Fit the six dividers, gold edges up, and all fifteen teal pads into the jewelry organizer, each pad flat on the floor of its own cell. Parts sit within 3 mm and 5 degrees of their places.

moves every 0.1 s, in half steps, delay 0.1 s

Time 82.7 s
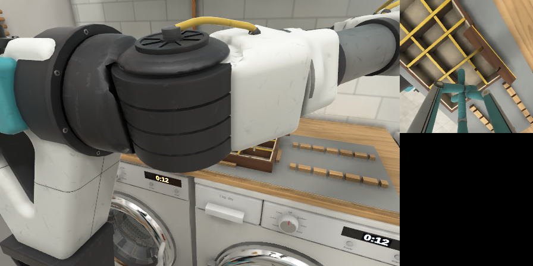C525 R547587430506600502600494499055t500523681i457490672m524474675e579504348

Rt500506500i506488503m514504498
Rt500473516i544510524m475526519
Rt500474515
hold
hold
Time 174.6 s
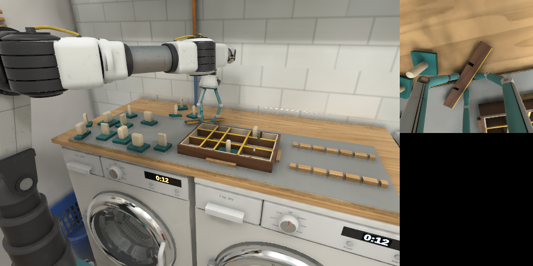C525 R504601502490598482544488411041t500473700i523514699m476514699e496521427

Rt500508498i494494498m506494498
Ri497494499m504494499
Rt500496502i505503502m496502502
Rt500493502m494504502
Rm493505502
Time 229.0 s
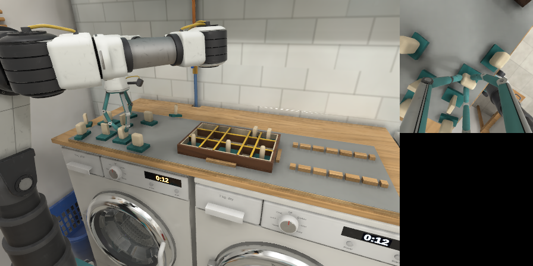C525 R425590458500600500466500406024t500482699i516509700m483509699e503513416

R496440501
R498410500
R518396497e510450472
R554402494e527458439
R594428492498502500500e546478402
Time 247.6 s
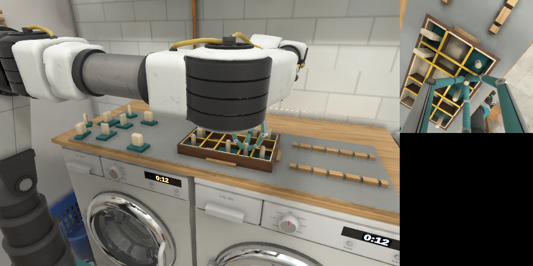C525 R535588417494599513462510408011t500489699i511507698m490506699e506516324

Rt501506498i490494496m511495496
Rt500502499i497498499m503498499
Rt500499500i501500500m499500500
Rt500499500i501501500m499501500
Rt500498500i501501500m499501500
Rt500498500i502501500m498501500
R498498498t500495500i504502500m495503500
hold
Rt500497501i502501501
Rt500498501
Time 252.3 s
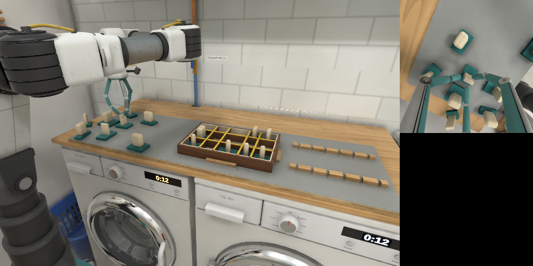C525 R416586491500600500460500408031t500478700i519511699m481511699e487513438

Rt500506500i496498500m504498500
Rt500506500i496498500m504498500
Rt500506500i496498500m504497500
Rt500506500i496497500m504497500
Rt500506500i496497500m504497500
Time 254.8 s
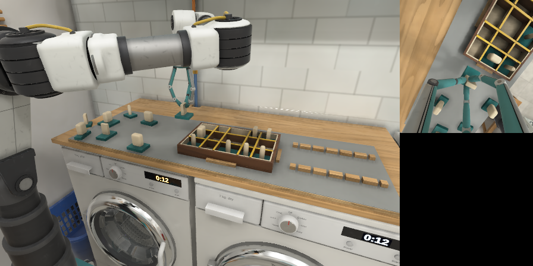C525 R487572472498600498461498408007t500494698i510506699m489506699e514509389

R591534474
R550538484
R519526495
R504510497
hold
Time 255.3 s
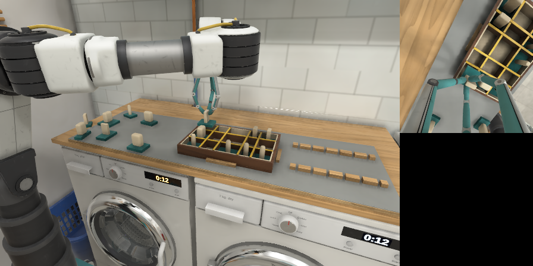C525 R506578467498600497462497408007t500494699i510506699m489506699e516512381

hold
hold
R498498502
R501500506498502502500
R503502510495502505500
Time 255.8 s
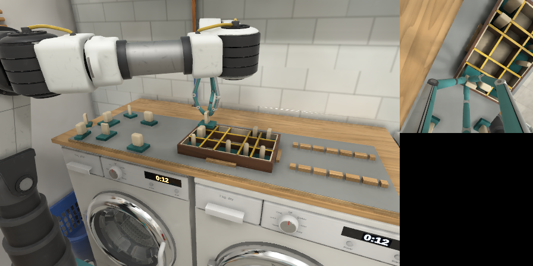C525 R506579467499600497462497408007t500494699i510506699m489506699e516512381

R503504510495502507500
R501506506i483494494m518492493
R500506502
R498508498
R498508498
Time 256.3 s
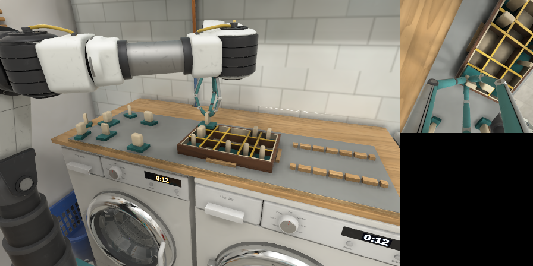C525 R507580469495600495461493408007t500494698i510507699m489507699e515513383

R498510498e500500502
R498510498e500496500
R496510501
R496512499
R496512499
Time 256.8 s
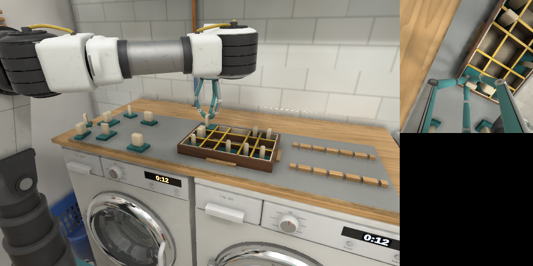C525 R507583469496600495461493408007t500494698i510507699m489507699e515513383

R498512498
R498512498
R498512498t500508498i483493493m518493493
R496512499
R496512501
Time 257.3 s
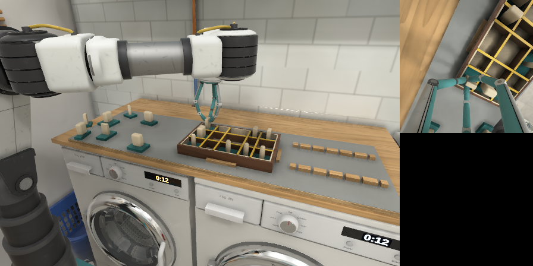C525 R507586469495600495461493408007t500494699i510507699m489507699e515514383

R496512501
R498510500
hold
hold
R498500498t500506497i485494494m515494494
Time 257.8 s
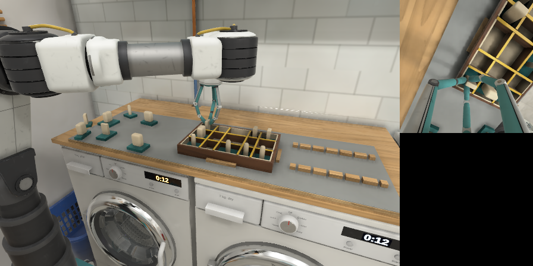C525 R507588469495600495461493408007t500494699i510507699m490507699e515515383

Rt500503499i494498498m506497498
Rt500499500i501500500m499500500
Ri501500500m499500500
Rt500498500i501500500m499501500
Rt500497500i502501500m499501500
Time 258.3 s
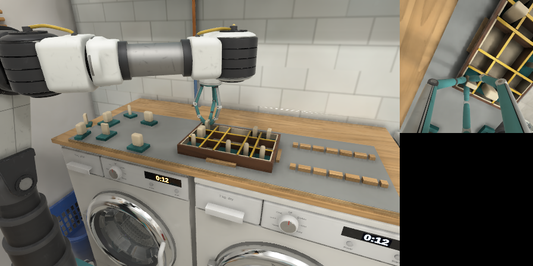C525 R507589469496600495461493408011t500493699i512508699m487508699e515515383

Rt500495500i504502500m497502500
Rt500489500i507504500m493504500
Rt500490500i505502500m494503500
Ri502500500m498501500
Rm501499500
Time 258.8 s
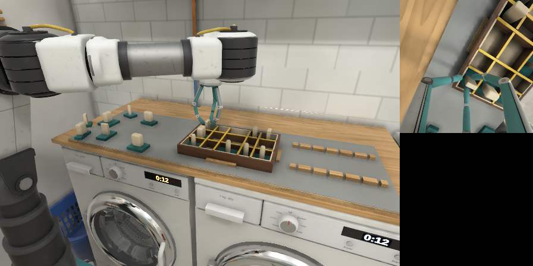C525 R507589469496600495461493408029t500481699i518511699m481512699e515515383

R496480499
R496458499t500497500i502501500m498500500
R474440490500488500500t500492500i506504500m493503500
R444432476500470500500
R409446461502448500500
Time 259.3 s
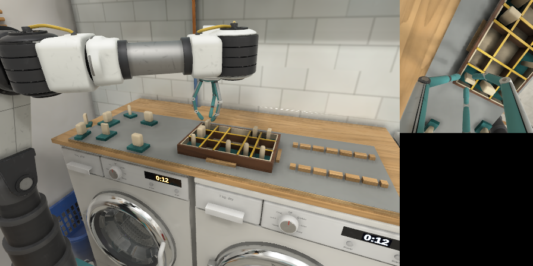C525 R506583468496600495464493407038t500474699i522513699m478513699e515513383

R383466449502430498500m499501500
R368486443504416497500
R361494440504406499500
R361498440504400501500
R361498438502398502500e500494500
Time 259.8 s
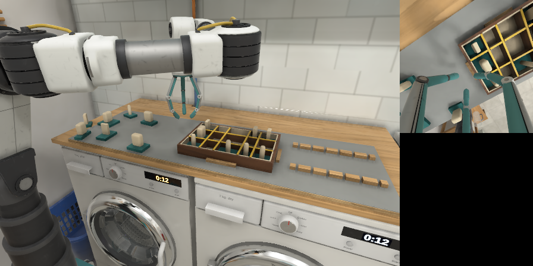C525 R481577458500600496518496402043t500472699i524514699m475514699e516512379

R361498440502400502500
R361498440502402502500
R364500442503412504500
R370500443503422504500
R396510453501442504500
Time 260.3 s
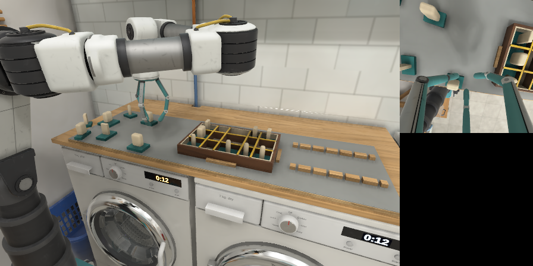C525 R453577446501600499578499437043t500472699i524514699m475514699e515511384

R426522467500462502500
R461524482498480502500
R482514491
R493504497
hold
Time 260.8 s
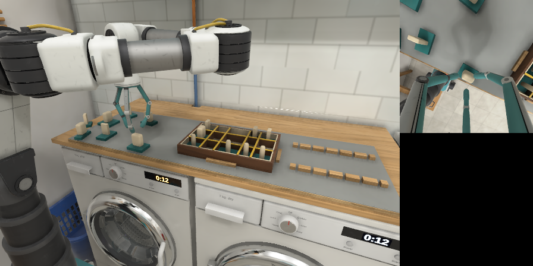C525 R441581440500600499590500456043t500472699i524514699m475514699e513512391

hold
R498510500502500500500
R496522501
R496536499
R496540499t500502500i498499500m502499500
R498534498t500504500i496498500m504498500
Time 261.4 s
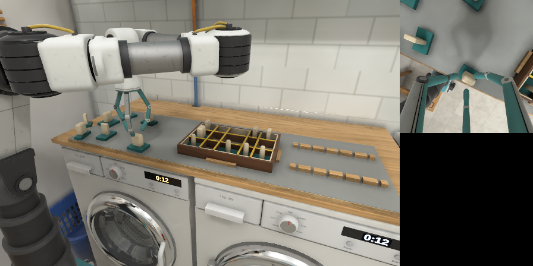C525 R441585441500600500590500457043t500472699i524514699m475514699e514514391

R498524498m504498500
Rt500504500i496498500m504498500
Rt500504500i496498500m504498500
Rt500504500i497498500m504498500
Rt500504500i497498500m504498500
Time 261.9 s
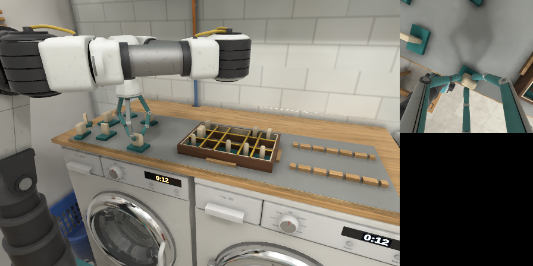C525 R441589441500600500590500457029t500479699i518511699m482511699e514516391

Rt500504500i496498500m504497500
Rt500504500i501500500m499500500
Rt500500501i498499499m502499499
Rt500504498i492495497m509495497
R498488500t500508497i486492495m515492495
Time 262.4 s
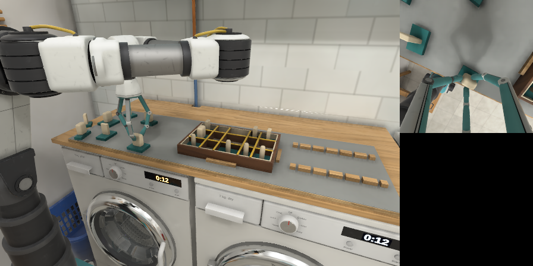C525 R441589441500600500590500456025t500482700i517510699m483510700e514516391

R498470500t500511496i484491495m517491494e501482492
R496440501i484492495
R496410499i484493495
R516398496500506500500
R553404492500516500500
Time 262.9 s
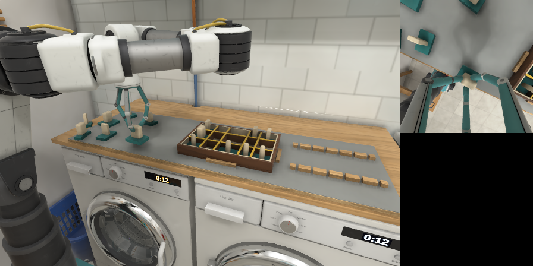C525 R441579441500600500590500456022t500484698i516508699m484508699e514512391

R595428489500530500500
R627458486500540498500
R645482484498548498500
R651494483498554498500
R651498483498560498500
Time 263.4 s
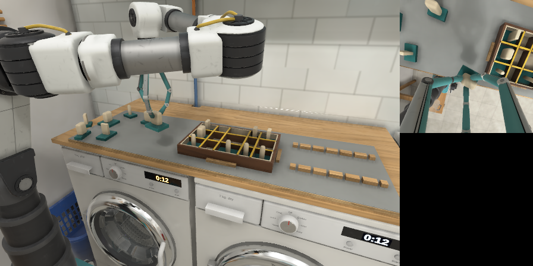C525 R463568439500600500577500436022t500484698i516508699m484508699e516510372

R651498483500564498500
R651498485499566496500
R653496485499568496500
R651496485498570498500
R651496485498570498500
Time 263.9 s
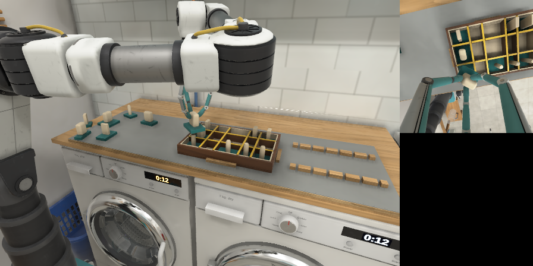C525 R496568435500600499539499408022t500484698i516508699m484508699e515513352

R651498483498568498500
R651498485499566496500
R651498483499562496500
R653498485500558498500t500508498i484493494
R649508483500554498500
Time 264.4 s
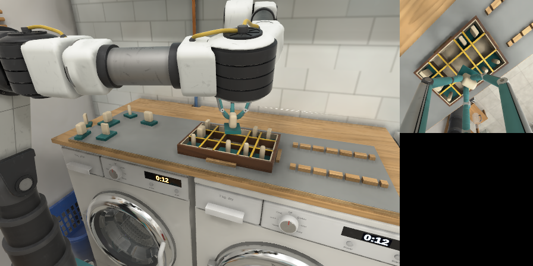C525 R529568432499600498491498400022t500484698i516508699m484508699e514514347

R641526484500548498500
R613544487499538496500
R572556493500526498500
R534548497500514498500e503498506
R510530498
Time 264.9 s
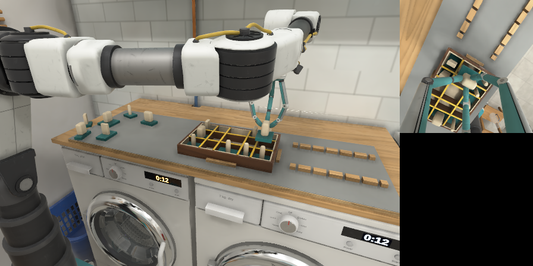C525 R554576429498600497462497407022t500484698i516508699m484508699e515515351

Rm517493494
R496500499500500498500
hold
hold
hold
